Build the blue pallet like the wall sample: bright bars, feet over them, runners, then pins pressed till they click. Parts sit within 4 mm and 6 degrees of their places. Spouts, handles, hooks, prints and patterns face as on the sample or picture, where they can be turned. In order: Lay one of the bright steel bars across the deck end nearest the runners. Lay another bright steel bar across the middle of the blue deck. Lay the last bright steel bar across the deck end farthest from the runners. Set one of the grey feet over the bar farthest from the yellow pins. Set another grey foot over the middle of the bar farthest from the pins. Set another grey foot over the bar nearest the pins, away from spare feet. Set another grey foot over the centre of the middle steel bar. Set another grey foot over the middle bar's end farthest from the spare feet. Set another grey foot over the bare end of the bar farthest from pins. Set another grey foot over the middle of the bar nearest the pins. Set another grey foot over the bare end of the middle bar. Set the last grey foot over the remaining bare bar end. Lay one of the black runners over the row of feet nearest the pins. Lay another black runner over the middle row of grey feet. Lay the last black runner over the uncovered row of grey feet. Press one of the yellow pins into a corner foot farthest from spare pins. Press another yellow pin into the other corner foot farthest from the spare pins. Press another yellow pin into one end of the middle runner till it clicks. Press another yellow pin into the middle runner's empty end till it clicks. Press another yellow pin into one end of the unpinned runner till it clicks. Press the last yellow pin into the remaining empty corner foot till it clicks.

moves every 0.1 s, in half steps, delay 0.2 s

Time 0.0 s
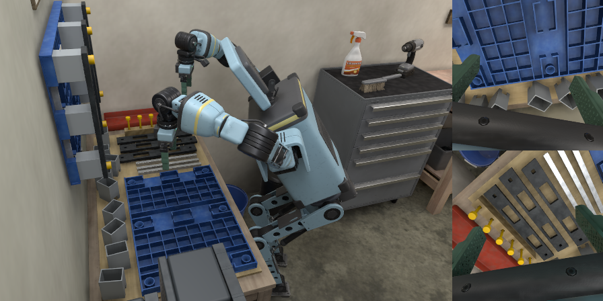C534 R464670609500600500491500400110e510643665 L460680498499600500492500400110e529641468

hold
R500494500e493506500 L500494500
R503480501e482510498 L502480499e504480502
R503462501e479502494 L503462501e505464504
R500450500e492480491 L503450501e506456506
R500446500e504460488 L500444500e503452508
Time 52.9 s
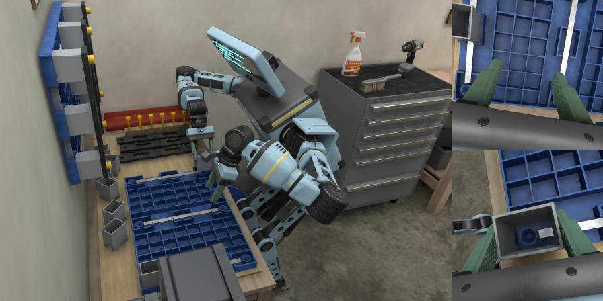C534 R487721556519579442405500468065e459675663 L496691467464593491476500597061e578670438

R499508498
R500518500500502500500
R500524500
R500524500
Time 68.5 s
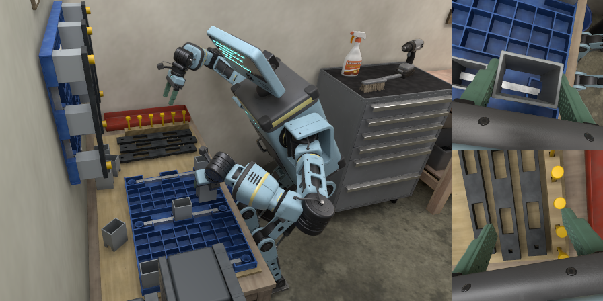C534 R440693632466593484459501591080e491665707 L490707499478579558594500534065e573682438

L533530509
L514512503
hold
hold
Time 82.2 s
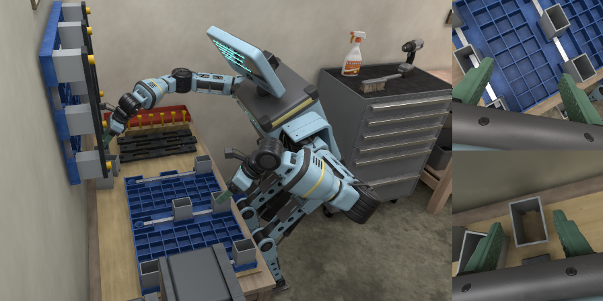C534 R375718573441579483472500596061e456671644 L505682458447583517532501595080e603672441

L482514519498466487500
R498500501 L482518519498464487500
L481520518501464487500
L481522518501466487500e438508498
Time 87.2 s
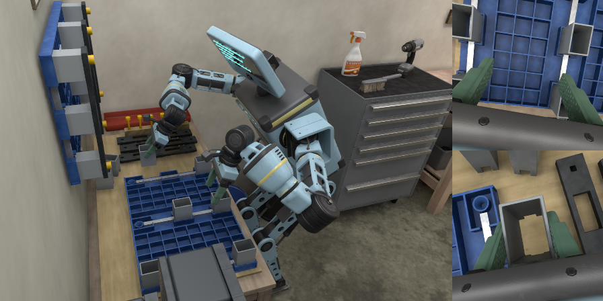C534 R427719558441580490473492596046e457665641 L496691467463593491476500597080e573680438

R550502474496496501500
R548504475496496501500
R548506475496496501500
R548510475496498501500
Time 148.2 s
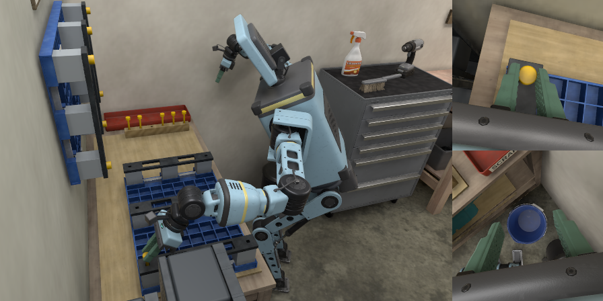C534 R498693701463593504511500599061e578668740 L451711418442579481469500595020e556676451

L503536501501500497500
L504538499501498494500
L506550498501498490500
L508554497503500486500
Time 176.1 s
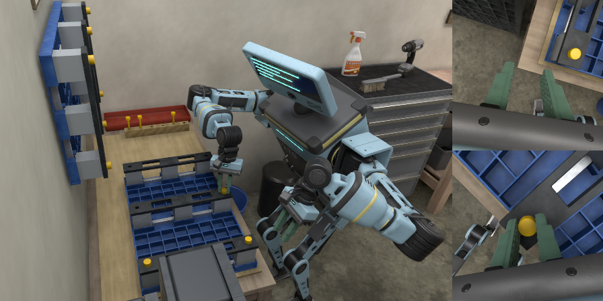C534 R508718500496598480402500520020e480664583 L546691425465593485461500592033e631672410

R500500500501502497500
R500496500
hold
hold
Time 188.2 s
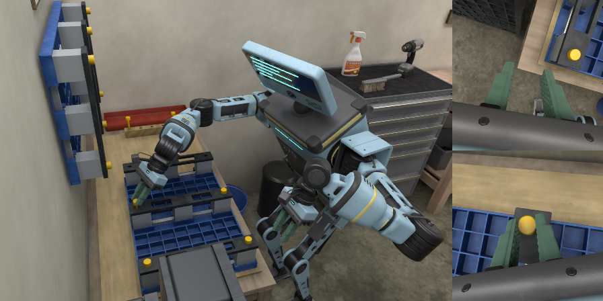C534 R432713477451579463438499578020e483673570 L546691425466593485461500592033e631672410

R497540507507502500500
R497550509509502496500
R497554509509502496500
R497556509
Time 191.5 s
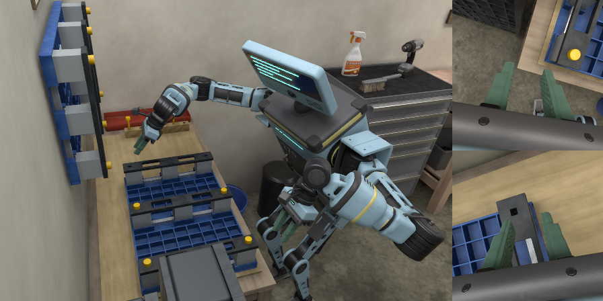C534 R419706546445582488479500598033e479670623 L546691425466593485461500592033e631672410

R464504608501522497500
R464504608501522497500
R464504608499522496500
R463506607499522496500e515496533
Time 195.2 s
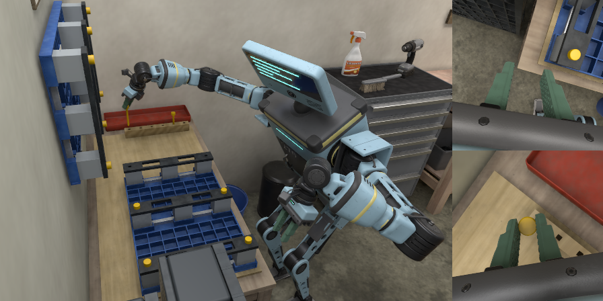C534 R391701629453586519537500593020e487668644 L546691425466593485461500592033e631672410

R523482401e484480462
R524484400499500498500
R525486401
R524488402
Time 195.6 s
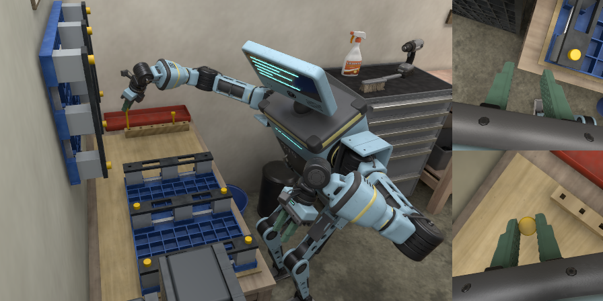C534 R396694609453586519537500593020e484665637 L546691425466593485461500592033e631672410

R523490401
R524490400
R524492400
R524492400
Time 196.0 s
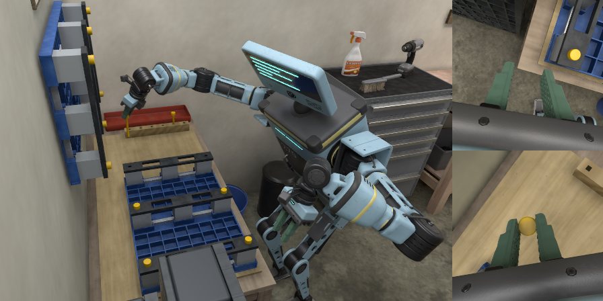C534 R402691584454587519537500593020e481662626 L546691425466593485461500592033e631672410

R524494400
R525496401
R524498402
R522500403
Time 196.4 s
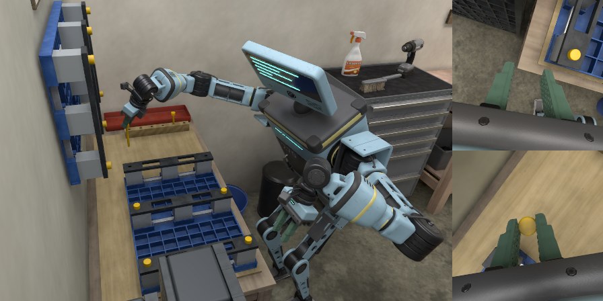C534 R407689562454587518537500593020e478661611 L546691425466593485461500592033e631672410

R520504415
R517510431
R510510457
R504506481
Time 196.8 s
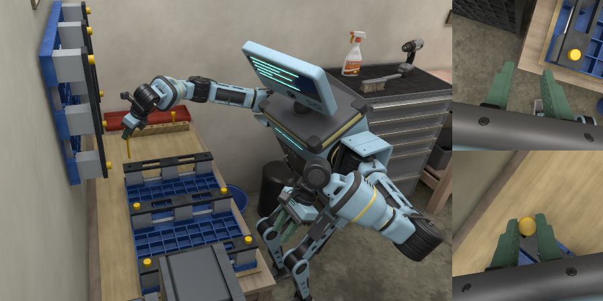C534 R412689541454587518537500593020e478660594 L546691425466593485461500592033e631672410

R501502497
hold
hold
R498502501
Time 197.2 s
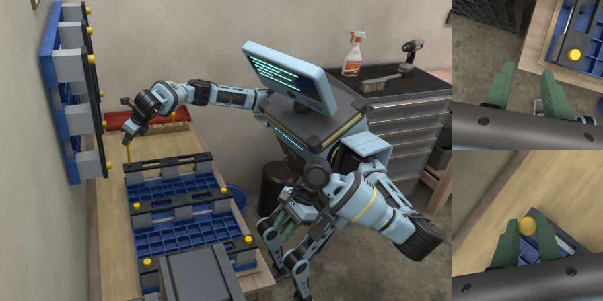C534 R413691536453587518537500593020e479660589 L546691425466593485461500592033e631672410

R497504502503500501500
R497510502
R498516501
R498520501
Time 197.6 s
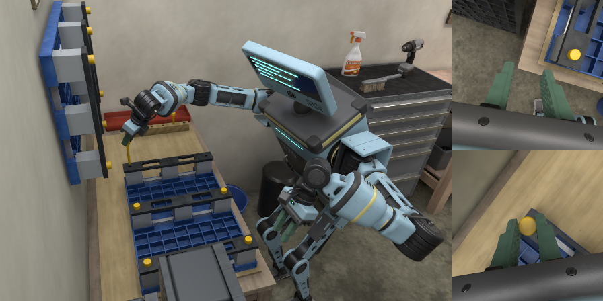C534 R413691536453586519537500593020e479660589 L546691425466593485461500592033e631672410

R500518500
R500510500
hold
R500500500
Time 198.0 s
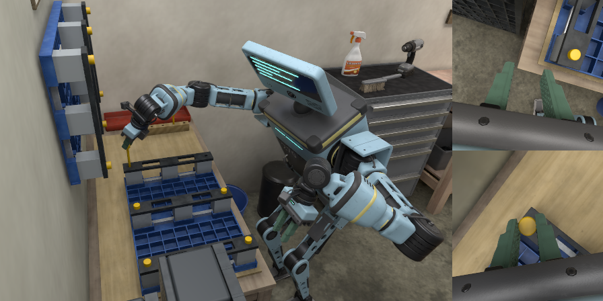C534 R413695536453586519537499593020e479662590 L546691425466593485461500592033e631672410

hold
R500504500
R500524500
R500546500
R498562501
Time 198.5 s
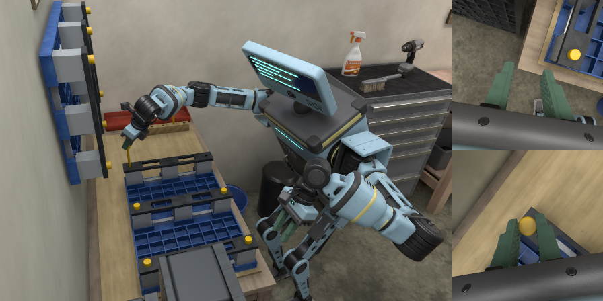C534 R413696536453586519537499593020e478662590 L546691425466593485461500592033e631672410

R498562501
R500558500e497524507
R500548500e498516504
R500540500
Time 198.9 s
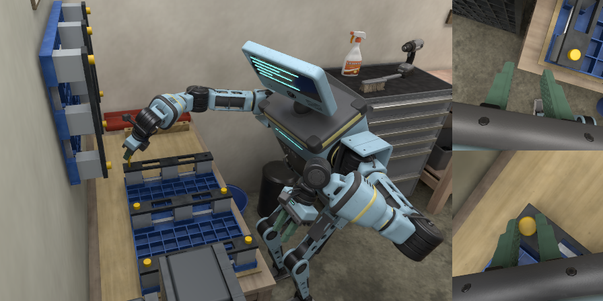C534 R413709536453586519537499593020e477668592 L546691425466593485461500592033e631672410

R500536500
R499532503
R501538504503500498500
R499548506504500495500
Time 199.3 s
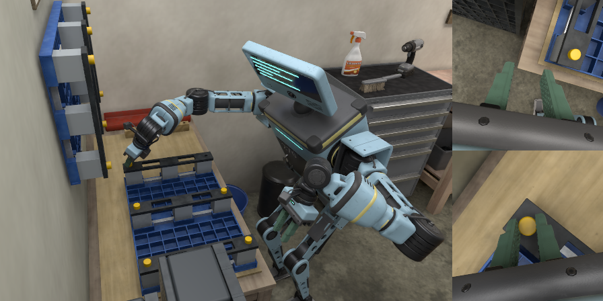C534 R413716536453586519537500593020e477672592 L546691425465593485461500592033e631672410

R500552507504502492500
R500554507
hold
R500554507505500489500
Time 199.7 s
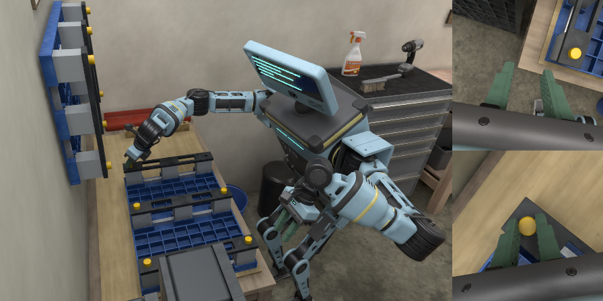C534 R413718536451585519537500593020e477673592 L547691425465593485461500592033e631672410

hold
hold
R499526506500500493500
R497502502498500494500
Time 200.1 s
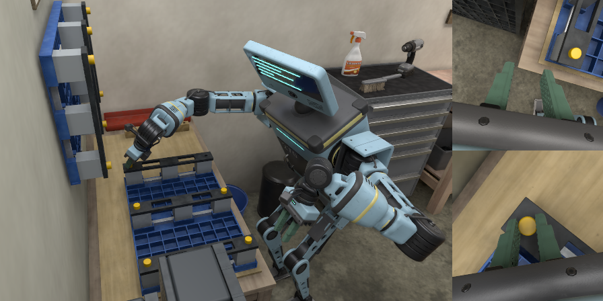C534 R413718536451585520537499593020e477673592 L547691425465593485461500592033e631672410

R498496501498500497500
R498494501499500498500
hold
hold
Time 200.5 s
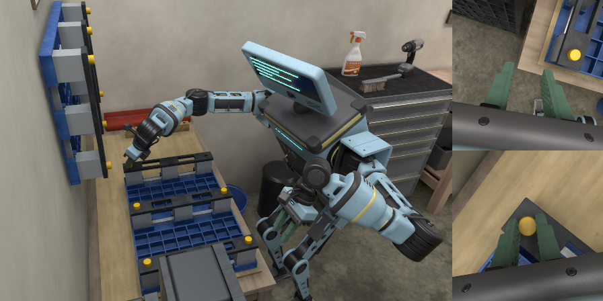C534 R413718536453586519537499593020e477673592 L546691425466593485461500592033e631672410

R500498500500500500513
R498500501
hold
R501498502
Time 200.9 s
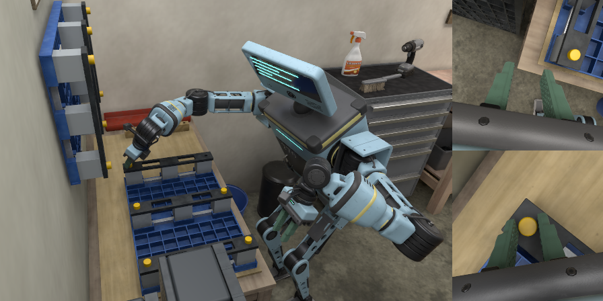C534 R413717536453586519537499593032e477672592 L546691425466593485461500592033e631672410

R504472509502496499500
R508446526501490497500
R516454559498478497500
R521476589497468492500
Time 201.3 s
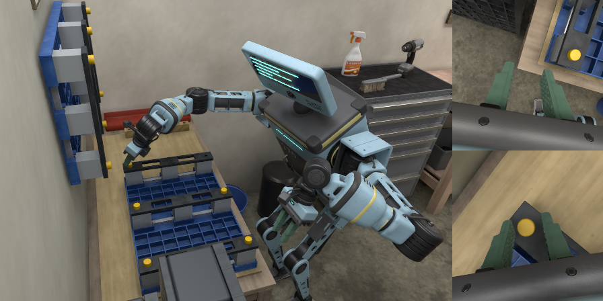C534 R413713537453586519535499594033e477671593 L546691425466593485461500592033e631672410

R525490601499464491500
R527494602499462491500
R529498601499462491500
R528500604499464491500
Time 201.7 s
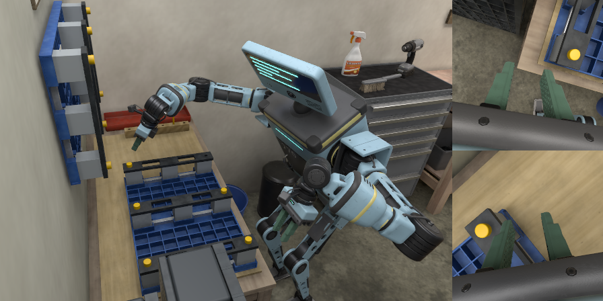C534 R418708556455589507512499599033e478669617 L546691425466593485461500592033e631672410

R528502604501464490500e548502608
R527502602501462490500
R527502602502462492500
R527502602503464491500
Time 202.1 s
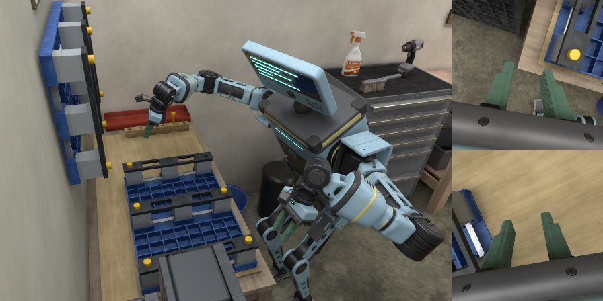C534 R424707579461592494483499599033e486671643 L546691425465593485461500592033e631672410

R528502604503464491500
R528504604503462493500
R530506605504462492500
R530504605504462492500
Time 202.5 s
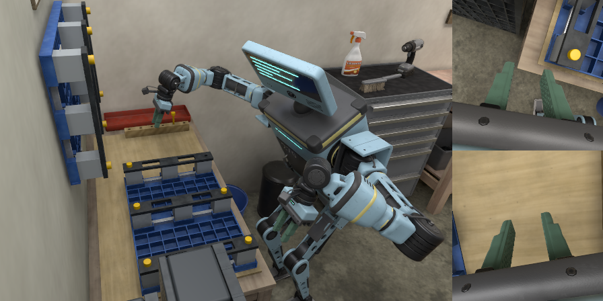C534 R431708602470594486457499590033e499672660 L546691425466593485461500592033e631672410

R528504604504462492500
R530508605507462493500
R527508602508464494500
R526508600507464496500
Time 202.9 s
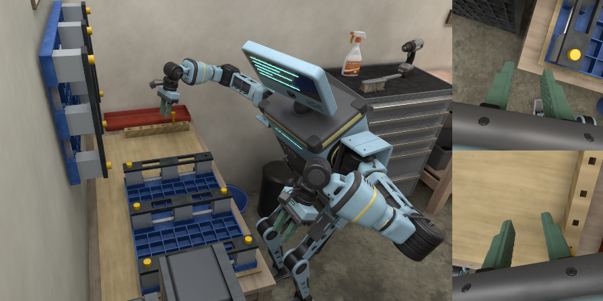C534 R437709625480596482433500574033e512674672 L546691425466593485461500592033e631672410

R523510585504470495500
R517512565505476497500
R510508537503486498500
hold
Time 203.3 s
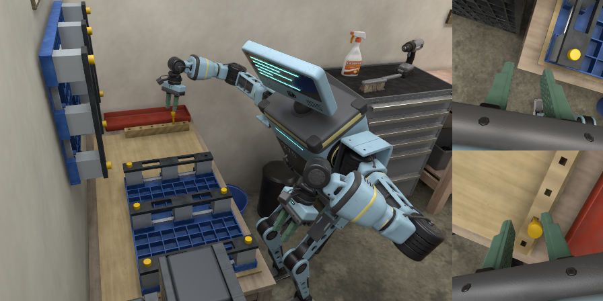C534 R443711645488598482417500556033e521674677 L546691425466593485461500592033e631672410

hold
hold
hold
R501518502
R503536501502500499500
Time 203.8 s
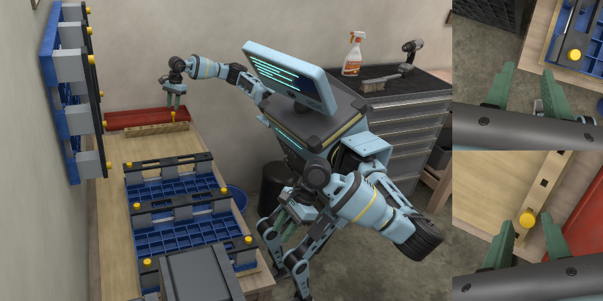C534 R443711648489598482415500553033e522674678 L546691425466593485461500592033e631672410

R503538501
R500528500
R500516500
hold
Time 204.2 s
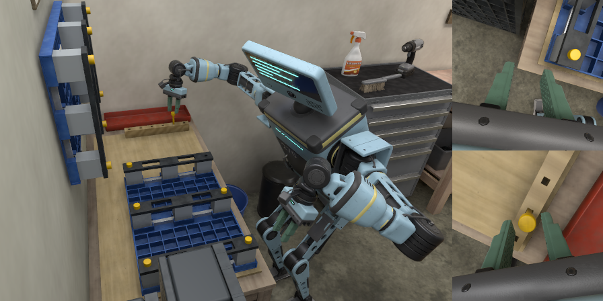C534 R444717648490598483415500553033e523674678 L546691425466593485461500592033e631672410

hold
hold
R500500500500502500467
hold
R500500500500500500500
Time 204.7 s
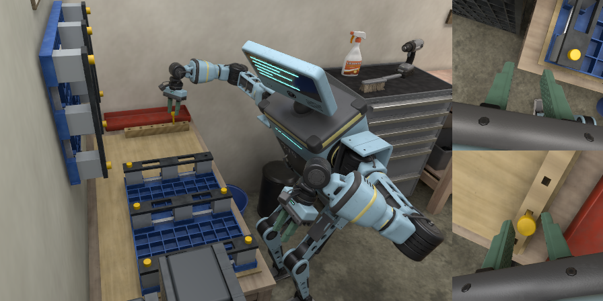C534 R444719648490598483415500553033e523674678 L546691425466593485461500592033e631672410

hold
hold
hold
R500480500e494504499
R499446498e491502497
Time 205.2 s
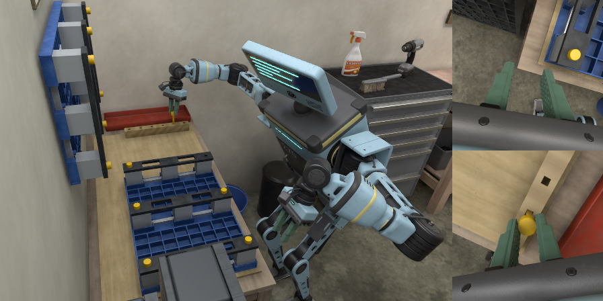C534 R444719648490598483415500553020e523674678 L546691425466593485461500592033e631672410

R501422487e486498493
R508416468e476494489
R515426444
R522444421
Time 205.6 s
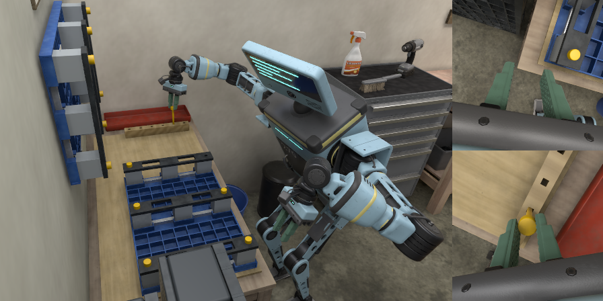C534 R444709647489598483415500553020e521674677 L546691425465593485461500592033e631672410

R527462407
R530470401
R531476400
R531478400
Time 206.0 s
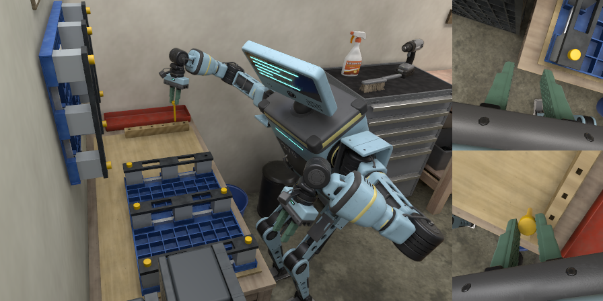C534 R447697634489598483415500553020e516673674 L546691425466593485461500592033e631672410

R533482401
R535486402
R537486401500498500500e460484462
R539488400e459480460
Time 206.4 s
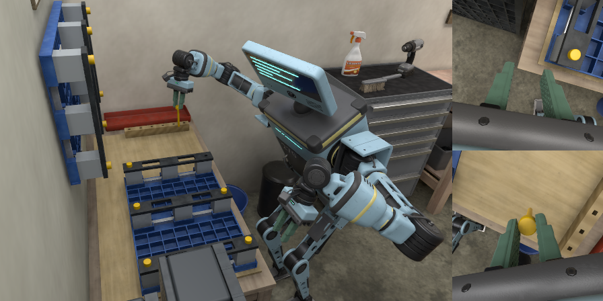C534 R455691609489598483415500553020e508671669 L546691425466593485461500592033e631672410

R540490401e457478454
R544492403
R548494406
R553498407
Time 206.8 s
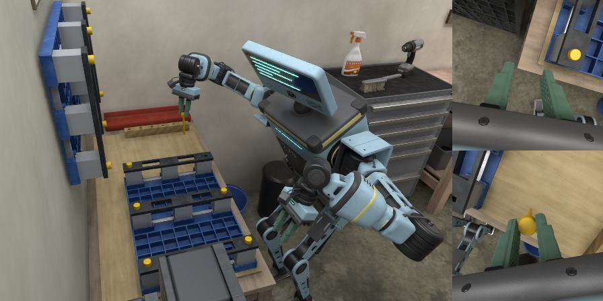C534 R462689590489598483415500553020e499667660 L546691425466593485461500592033e631672410

R558504413
R564510423
R569514444
R563518472e491492479
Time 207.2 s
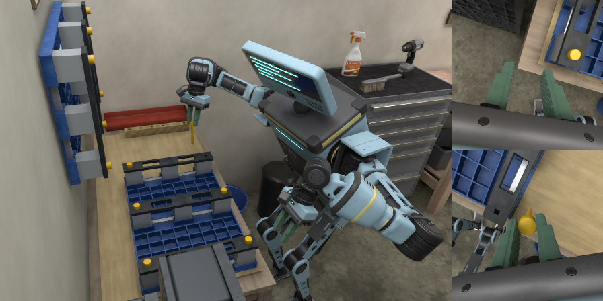C534 R475688567489598483415500553020e490664647 L546691425466593485461500592033e631672410

R547516491e499492496
R521508498
hold
hold
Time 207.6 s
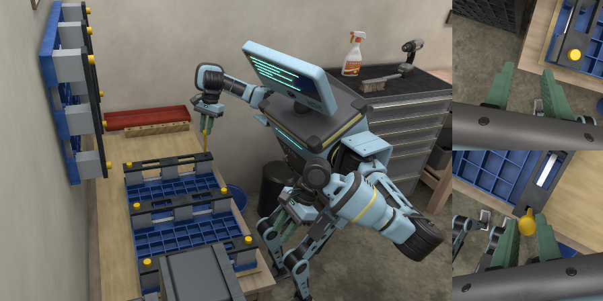C534 R488692559489598483415500553020e487662641 L546691425466593485461500592033e631672410

hold
R500508500
R500516500
R498518501
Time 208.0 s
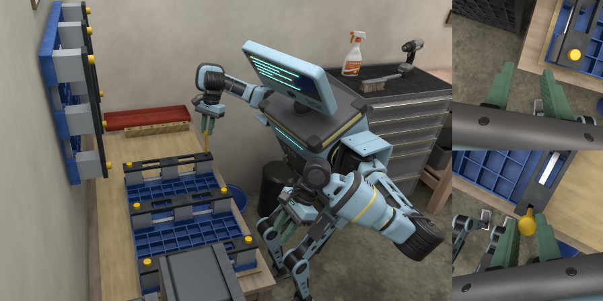C534 R489692559490598483415500552020e487662641 L546691425466593485461500592033e631672410

R498518501
hold
R501504502501500502500
hold
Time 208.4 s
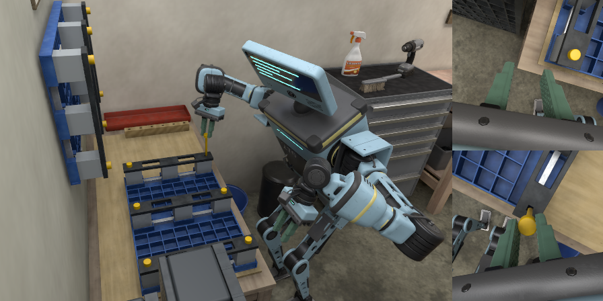C534 R489695559489598483415500553020e487664642 L546691425466593485461500592033e631672410

hold
R500526500
R500554500
R500568500
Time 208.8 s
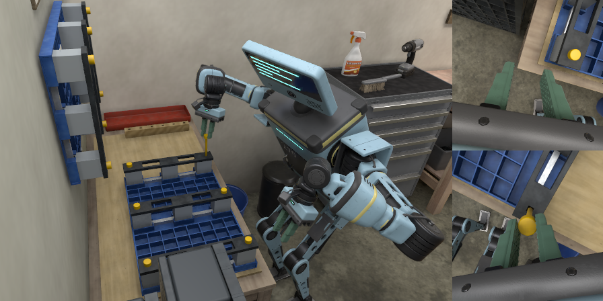C534 R489696559489598483415499552020e487664642 L546691425466593485461500592033e631672410

R500568500
R500558500
R500548500
R500540500
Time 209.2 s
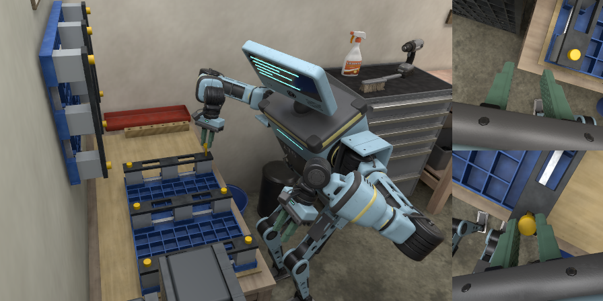C534 R489707559489598483415499552020e487670644 L546691425466593485461500592033e631672410

R501536502e502510503
R503540505505500497500e499508503
R504546507508500494500
R503540505
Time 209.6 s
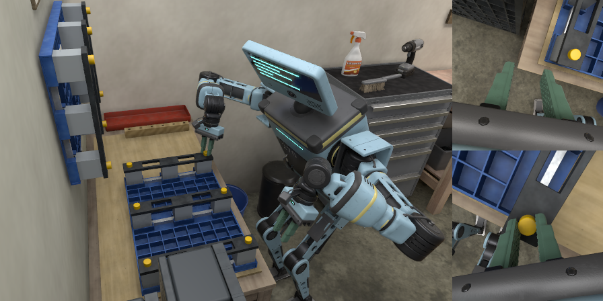C534 R489717559488598482415499552020e488673645 L546691425465593485461500592033e631672410

hold
hold
hold
R499518503502500496500
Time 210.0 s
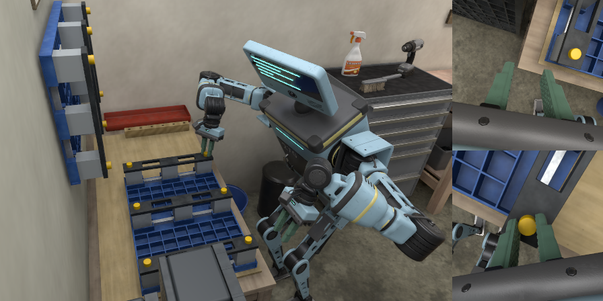C534 R489718559488598483415499552020e487673645 L546691425465593485461500592033e631672410

R498500501501500497500
R497496499499500498500
hold
hold
hold
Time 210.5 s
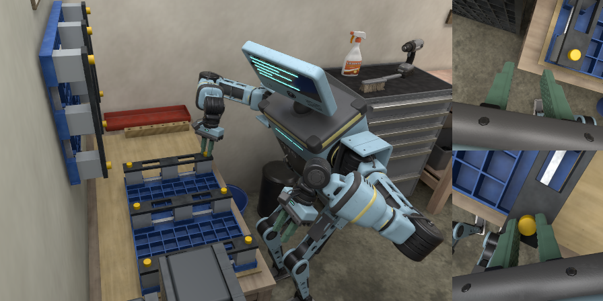C534 R489718559489598483415500552020e488673645 L546691425466593485461500592033e631672410

R500498500500500500513
R498500501
hold
R500496500
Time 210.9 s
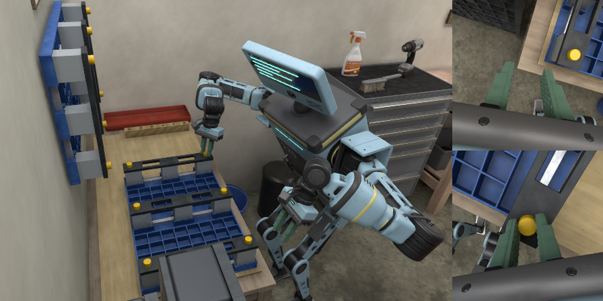C534 R489718559489598483415500552027e488673645 L546691425466593485461500592033e631672410

R500466500
R495432503497498502500
R479414512488492508500
R461412524479486512500
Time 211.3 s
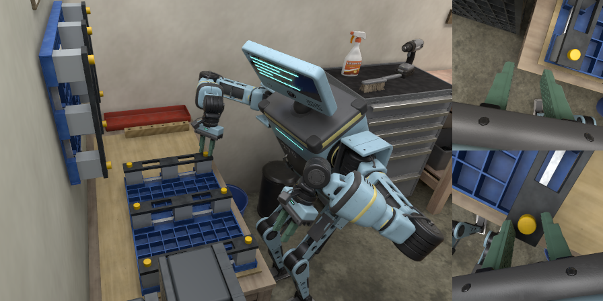C534 R489717559489598483415500552033e488672645 L546691425466593485461500592033e631672410

R452412529473482513500e547486563 Le499500498
R450410529473480513500
R451410528472480512500
R453412527472482512500
